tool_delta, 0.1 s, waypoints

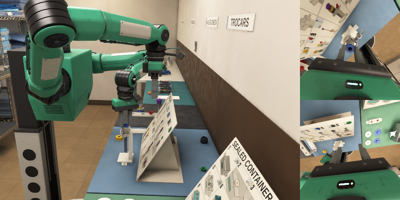R 23 250 862, 0 100 0, -3 0 -100, 55. L -101 442 1008, 0 100 0, -88 0 -48, 28. Base. Camera 623, 1 31 95, 100 -2 0

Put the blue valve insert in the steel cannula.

R501499500501500500500 L500500500500500498527 B500500500
